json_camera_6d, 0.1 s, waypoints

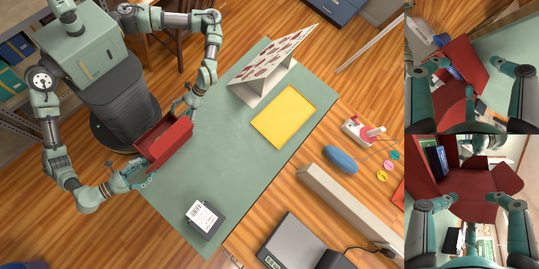R -225 130 900, 82 -48 30, 41 12 -90, 59, tips 0 -38 147, 33 19 146, -33 19 146. L -90 -88 1060, -47 64 61, 50 -38 78, 82, tips 0 47 147, 41 -30 145, -40 -29 146. Base. Camera 1919, 10 -29 -95
{"right": {"position": [-0.225, 0.130, 0.900], "rotation": [-0.401, -0.866, -0.299, 0.409, 0.123, -0.904], "gripper": 0.059, "thumb": [0.000, -0.038, 0.147], "index": [0.033, 0.019, 0.146], "middle": [-0.033, 0.019, 0.146]}, "left": {"position": [-0.090, -0.088, 1.060], "rotation": [-0.727, -0.672, 0.139, 0.498, -0.377, 0.781], "gripper": 0.082, "thumb": [0.000, 0.047, 0.147], "index": [0.041, -0.030, 0.145], "middle": [-0.040, -0.029, 0.146]}, "base": [0.000, 0.000, 0.000]}

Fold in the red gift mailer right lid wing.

{"right": {"position": [-0.224, 0.131, 0.900], "rotation": [-0.390, -0.870, -0.301, 0.412, 0.127, -0.902], "gripper": 0.059, "thumb": [0.000, -0.038, 0.147], "index": [0.033, 0.019, 0.146], "middle": [-0.033, 0.019, 0.146]}, "left": {"position": [-0.093, -0.084, 1.072], "rotation": [-0.730, -0.672, 0.125, 0.496, -0.394, 0.774], "gripper": 0.067, "thumb": [0.000, 0.046, 0.147], "index": [0.039, -0.022, 0.147], "middle": [-0.040, -0.023, 0.147]}, "base": [0.000, 0.000, -0.001]}
